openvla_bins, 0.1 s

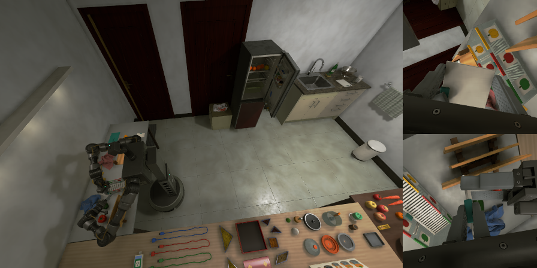R -927 579 1389, 0 82 57, -9 57 -82, 11. L -913 632 1412, 23 -41 88, -58 67 46, 77. Base. Camera 1702, -3 -61 -79

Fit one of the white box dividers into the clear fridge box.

128 128 128 128 128 128 0 128 128 128 128 128 128 214 128 128 128
